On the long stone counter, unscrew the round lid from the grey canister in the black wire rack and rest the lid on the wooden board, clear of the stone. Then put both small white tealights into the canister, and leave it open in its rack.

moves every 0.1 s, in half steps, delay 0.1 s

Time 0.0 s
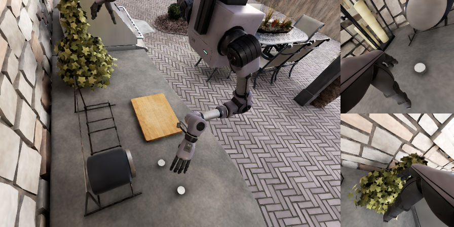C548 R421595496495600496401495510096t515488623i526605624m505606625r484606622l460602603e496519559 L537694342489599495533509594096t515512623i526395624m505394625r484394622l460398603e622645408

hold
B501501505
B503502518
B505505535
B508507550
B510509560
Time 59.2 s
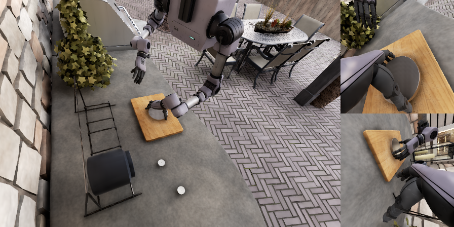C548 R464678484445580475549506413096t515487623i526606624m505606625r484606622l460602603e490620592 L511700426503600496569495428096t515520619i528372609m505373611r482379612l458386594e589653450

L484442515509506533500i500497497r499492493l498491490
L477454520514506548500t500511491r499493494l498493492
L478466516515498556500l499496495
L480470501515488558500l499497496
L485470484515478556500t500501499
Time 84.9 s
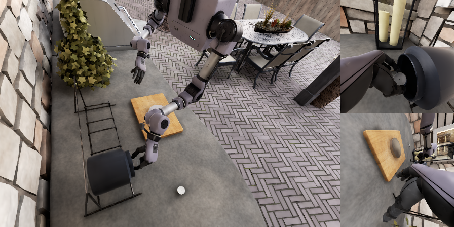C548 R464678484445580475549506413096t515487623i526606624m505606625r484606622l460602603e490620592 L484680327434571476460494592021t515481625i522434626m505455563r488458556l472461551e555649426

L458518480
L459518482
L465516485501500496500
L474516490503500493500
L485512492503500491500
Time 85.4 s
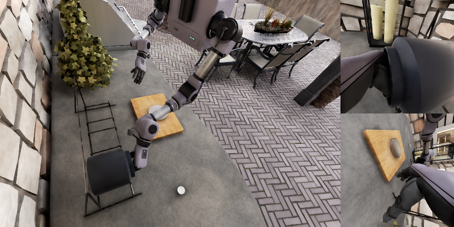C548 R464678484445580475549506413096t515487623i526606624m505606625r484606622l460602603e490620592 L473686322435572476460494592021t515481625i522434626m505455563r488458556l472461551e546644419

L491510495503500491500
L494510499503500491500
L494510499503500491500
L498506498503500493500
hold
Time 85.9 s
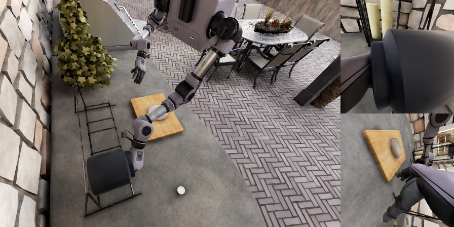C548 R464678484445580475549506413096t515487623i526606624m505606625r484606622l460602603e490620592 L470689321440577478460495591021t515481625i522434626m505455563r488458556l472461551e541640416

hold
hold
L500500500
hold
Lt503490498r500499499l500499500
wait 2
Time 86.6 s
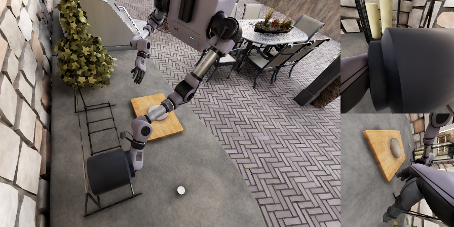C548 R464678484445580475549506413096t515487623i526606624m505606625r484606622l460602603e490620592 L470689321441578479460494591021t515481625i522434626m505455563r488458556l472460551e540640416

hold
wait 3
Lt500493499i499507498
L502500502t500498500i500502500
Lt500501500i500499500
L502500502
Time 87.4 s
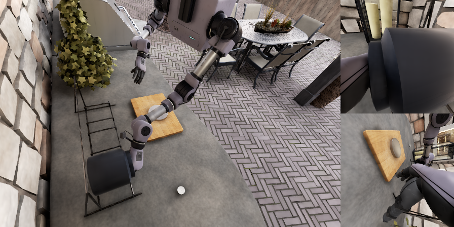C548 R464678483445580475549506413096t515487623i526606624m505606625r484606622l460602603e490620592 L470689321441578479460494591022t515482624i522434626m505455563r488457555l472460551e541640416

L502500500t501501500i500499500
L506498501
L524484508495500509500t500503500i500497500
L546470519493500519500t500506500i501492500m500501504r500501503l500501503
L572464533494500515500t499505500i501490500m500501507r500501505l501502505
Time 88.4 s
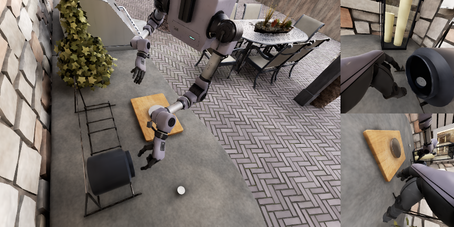C548 R464678484446580475549506413096t515487623i526606624m505606625r484606622l460602603e490620592 L496679331435572476459494591033t515487624i523422626m505457573r489459563l473462558e566652431

L599518450513486478500m500500501
L599518448513486478500
L595518450513488480500
L593518451511488480500
L580514457509490482500
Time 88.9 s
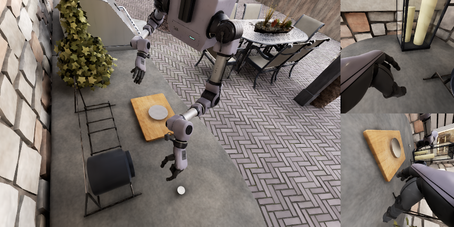C548 R464678484446580475549506413096t515487623i526606624m505606625r484606622l460602603e490620592 L525685320451585478448492585031t515485624i523422626m505457574r489460566l473463559e583651419

L571512464510492484500
L562510470508492487500
L551508476506494489500
L540506482505496491500
L532504485503496493500
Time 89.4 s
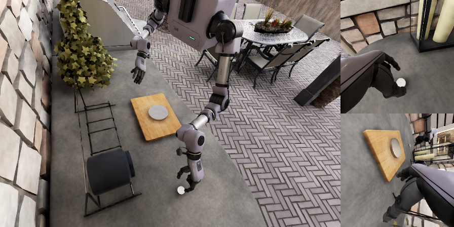C548 R464678484445580475549506413096t515487623i526606624m505606625r484606622l460602603e490620592 L544688311465592482441493580031t515485624i523422626m505457574r489460566l473463559e591646409

L519502491
hold
hold
hold
L494522499t500501500
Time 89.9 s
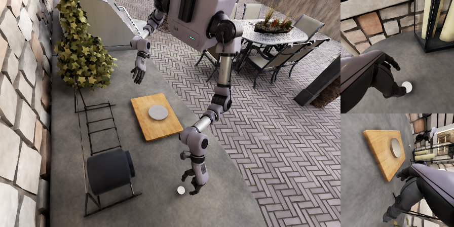C548 R464678484445580475549506413096t515487623i526606624m505606625r484606622l460602603e490620592 L548689309468593483439493579031t515485624i523422626m505457574r489460566l473463559e593645407

L488542498t500505500i501496500
L486550498t500506500i501495500
L489546498
L495540497t500502500
L498534498
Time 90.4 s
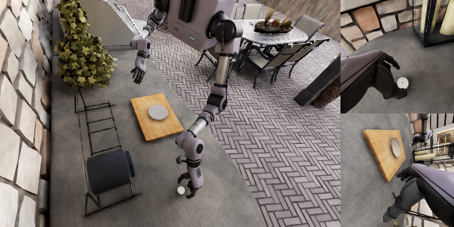C548 R464678483445580475549506413096t515487623i526606624m505606625r484606622l460602603e490620592 L546699308468593483439493579039t515491624i524417626m505457574r489460566l473463559e587646408

L498526500
L500518502
L500516500
L500514500
L500508500
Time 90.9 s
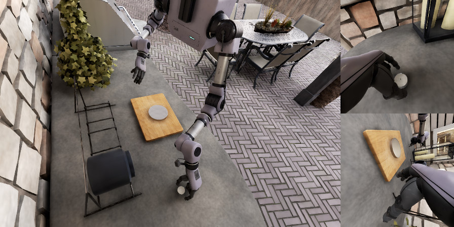C548 R464678484445580475549506413096t515487623i526606624m505606625r484606622l460602603e490620592 L545705308468593483439493579039t515491624i524417626m505457574r489460566l473463559e584647408

hold
L500500500
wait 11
Lt500498500i500501500
Lt500495500i500504500
hold
Li500504500
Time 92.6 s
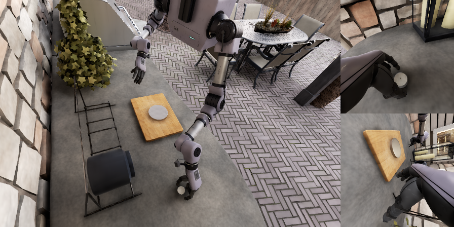C548 R464678484445580475549506413096t515487623i526606624m505606625r484606622l460602603e490620592 L545706308468593483439494579035t515488624i524419626m505457574r489460566l473463559e584647408

Lt500497500i500505500
Li500506500
Lt500497500i500506500
Lt500496500i500507500
Lt500496500i500507500
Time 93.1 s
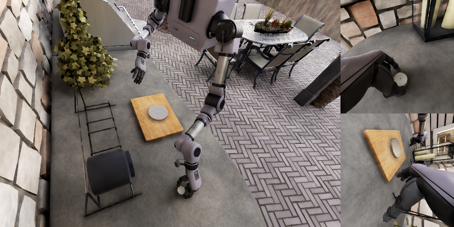C548 R464678484445580475549506413096t515487623i526606624m505606625r484606622l460602603e490620592 L545706308468593483439494579027t515484624i523427626m505457574r489460566l473463559e584647408

Lt500496500i500507500
Lt500495500i500507499
Lt500496499
Lt500492498i499509497m500500497r500500497l500499498
Lt501491498l500500497
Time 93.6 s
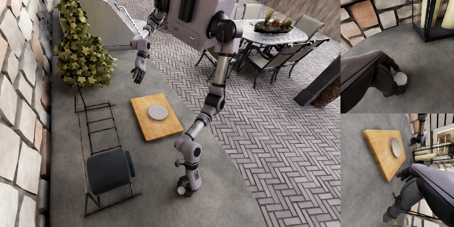C548 R464678483445580475549506413096t515487623i526606624m505606625r484606622l460602603e490620592 L545706308468593483439494579022t515482624i522433626m505457574r489460566l473463559e584647408

L498492500t501489498i499510497m500500497r500500497
L494464503t502489499m500500497r500500497l500500498
L485440506498502502500t502490499m500500497l500500498
L453440524495506509500m500500497r500500497l500500498
L421450541492508515500
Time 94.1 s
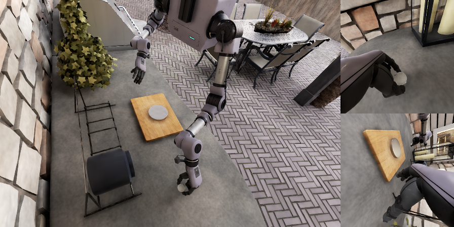C548 R464678483445580475549506413096t515487623i526606624m505606625r484606622l460602603e490620592 L543697309466592482440494580021t514481624i522434626m505457569r489460561l473463555e586647409

L403462552489510520500m500500497r500499497l500499498
L403466552487512520500
L409466551487512520500m500500497r500499498l500499498
L412466548487512520500
L422470543489512518500t503490499m500499498r500499499l500499499
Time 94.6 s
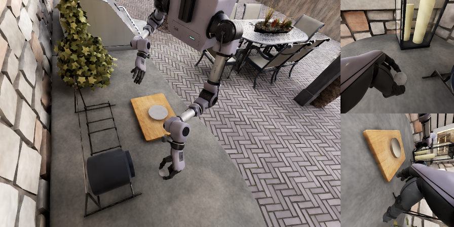C548 R464678483445580475549506413096t515487623i526606624m505606625r484606622l460602603e490621592 L517686322449583477450493586021t514481624i522434626m505457565r488459557l473461552e578651421

L433474539491512518500
L444478533492510515500
L454484528494508513500
L461486522496506511500
L472488517497504507500
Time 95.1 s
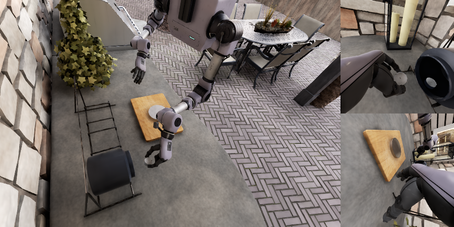C548 R464678484445580475549506413096t515487623i526606624m505606625r484606622l460602603e490621592 L501680332436573476458494591022t515481625i522434626m505456563r488458556l472461551e570653431

L485494508497504505500
hold
hold
hold
hold
L480500491
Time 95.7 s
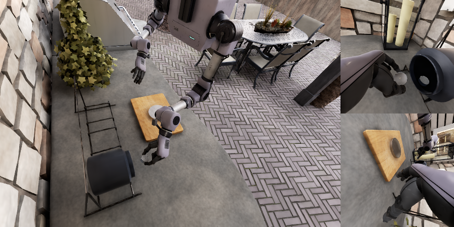C548 R464678483445580475549506413096t515487623i526606624m505606625r484606622l460602603e490620592 L498679333433571476461494592022t515481625i522434626m505456563r488458556l472461551e568653433

L463500482
L452500477
L456502479
L456506481
L457510483
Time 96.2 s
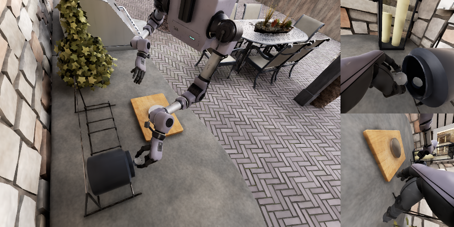C548 R464678484445580475549506413096t515487623i526606624m505606625r484606622l460602603e490620592 L489679329433571476461494592022t515481625i522434626m505456563r488458556l472461551e560651429

L457516483
L461518482
L461518482
L463516484
L470512487
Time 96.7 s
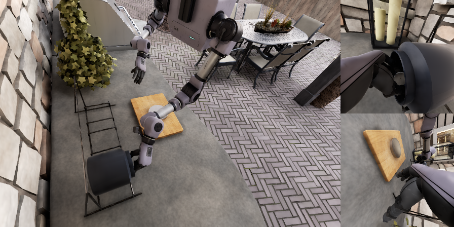C548 R464678483445580475549506413096t515487623i526606624m505606625r484606622l460602603e490620592 L477683324433571476461494592022t515481625i522434626m505456563r488458556l472461551e550646423

L478510489
L485506492502500500500t500490498i499509498m500499499r500499499l500499499
L487502496
L489502496
L489502496
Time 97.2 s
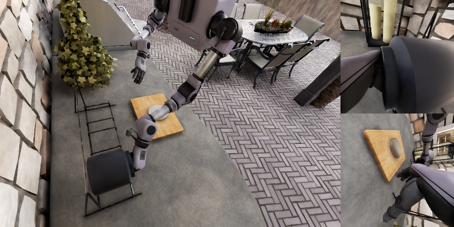C548 R464678483445580475549506413096t515487623i526606624m505606625r484606622l460602603e490620592 L471685321434571477461493592022t514481624i522433626m505455562r488457556l472460551e545643418

Lt503490499i499510497
hold
hold
hold
hold
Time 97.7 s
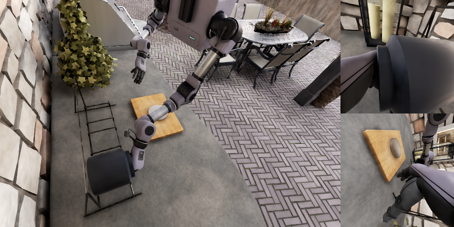C548 R464678484445580475549506413096t515487623i526606624m505606625r484606622l460602603e490620592 L470686321434571476461493592022t515481624i522434626m505455562r488457556l472460550e544642417

Lt501494499i500505499
L502500500t500499500i500501500
L502500502t500501500i500499500
L502500502
L502500502t500501500
L506498501t500501500i500499500
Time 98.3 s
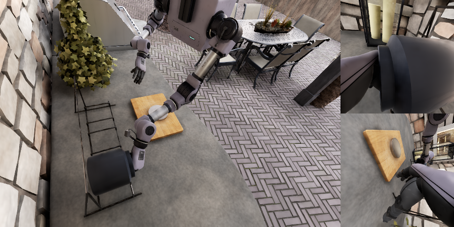C548 R464678484445580475549506413096t515487623i526606624m505606625r484606622l460602603e490620592 L470686321434571477461493592024t515482625i522432626m505455562r488457556l472460550e544642418

L526492510t500505500i500496500
L546484521t501507500i501490500m500501505r500502504l500502504
L559480527t501504500m500501506r500503506l501503505
L561476527t500501500m500500506r500502507l501502506
L559478525t500498500m500500506r500501506l500501505
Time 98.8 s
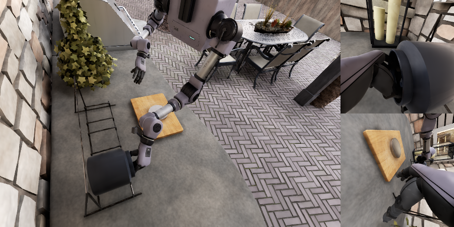C548 R464678484445580475549506413096t515487623i526606624m505606625r484606622l460602603e490620592 L479683325434571476461493592034t515488625i523423626m505456566r488459559l473462554e552647423

L559482525t500497500m500501505
L561490527m500501504r500500502l500500502
L561494527498500500500r500500501
L561490527498500502500r500500501
L559482525499500504500
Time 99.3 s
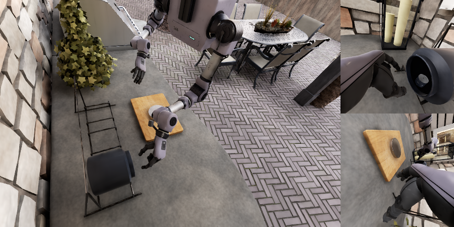C548 R464678484446580475549506413096t515487623i526606624m505606625r484606622l460602603e490620592 L496679332434571476461494592032t515486625i523422626m505457574r489460565l473463559e566653432

L559476525497500507500
L557474525497500507500
L550476522499500506500
L543478517499500506500
L535482515499500504500
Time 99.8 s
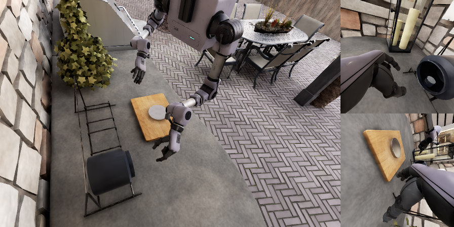C548 R464678484446580475549506413096t515487623i526606624m505606625r484606622l460602603e490620592 L511672339430567475461494592031t515485625i523422626m505457574r489460566l473463559e584654439

L526486512499500504500
L515492506
L504498501
hold
hold
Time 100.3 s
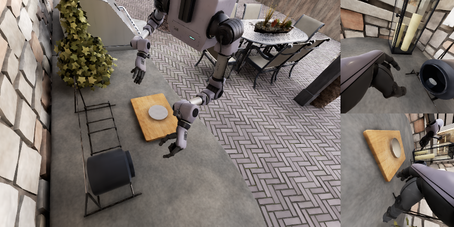C548 R464678483445580475549506413096t515487623i526606624m505606625r484606622l460602603e490620592 L517669341428564474461493592031t515485625i523422626m505457574r489460566l473463559e592653440

hold
hold
hold
hold
hold
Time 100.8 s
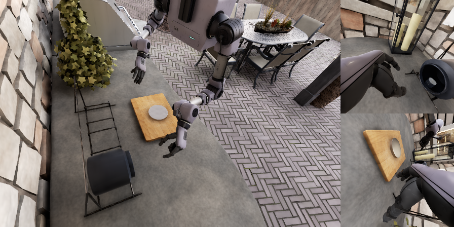C548 R464678484445580475549506413096t515487623i526606624m505606625r484606622l460602603e490620592 L517669342428564474461493592031t515485625i523422626m505457574r489460566l473463559e591653440

hold
hold
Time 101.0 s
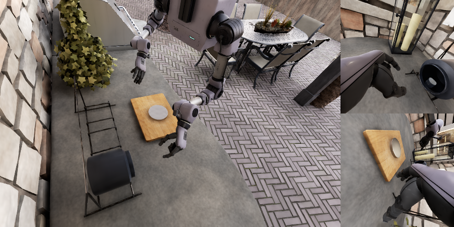C548 R464678483445580475549506413096t515487623i526606624m505606625r484606622l460602603e490620592 L517669341428564474461493592031t515485625i523422626m505457574r489460566l473463559e591653440

hold
hold
hold
hold
hold
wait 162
done
